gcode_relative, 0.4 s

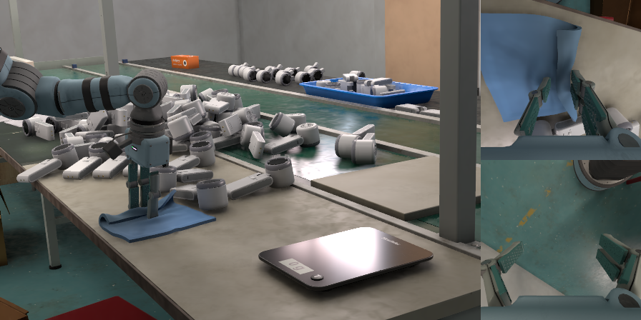R 430 -355 864, 0 0 -100, 0 100 0, 120. L 327 463 778, -16 12 -98, -80 57 21, 36. Camera 908 -738 1163, -30 93 -23, 95 29 -6

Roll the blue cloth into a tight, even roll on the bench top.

T2 G91 G1 X-4.9 Y2.9 Z-3.3 A-8.9 B-12.1 C0.9 S35.8
